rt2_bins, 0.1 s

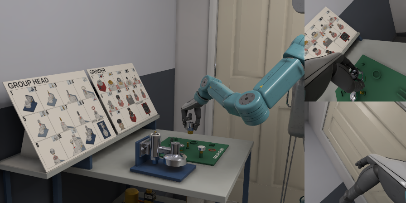R 311 -463 362, 94 33 -1, 32 -89 32, 96, tips 15 -12 123, 21 106 124, 4 106 125. L 493 300 97, 0 0 -100, -100 1 0, 20, tips 16 -21 124, 16 -69 126, 6 -44 64. Base. Camera -304 1555 485, 62 -76 -19, -78 -63 1

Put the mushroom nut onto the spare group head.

0 128 128 128 128 128 128 0 128 128 128 128 128 128 128 128 128 126 142 135 129 129 148 241 128 128 128 128 128 128 128 128 128 128 128 128
